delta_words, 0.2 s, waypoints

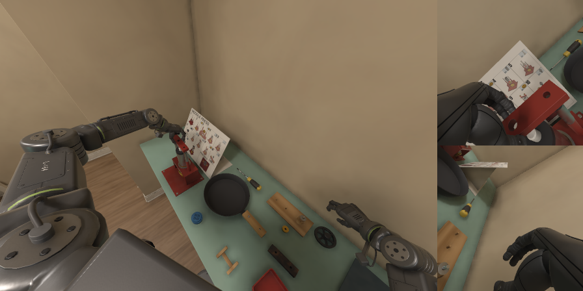R 441 573 210, 21 91 36, -39 -26 88, 29, tips 12 19 104, 20 60 105, 5 60 105, -9 33 55, -18 33 50. L -207 514 558, 0 100 1, -80 0 -60, 27, tips 13 -19 105, 20 -58 105, 5 -58 105, -8 -36 47, -18 -36 42. Base. Camera 801, 0 70 71, 100 0 0

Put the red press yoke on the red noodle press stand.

R right 0 tipaway 0 close 1t500500500i500499500r500500500l500500500 L left 1 down 5 close 15t502478494i499512497m500510496r500501501l500500500 B500500500
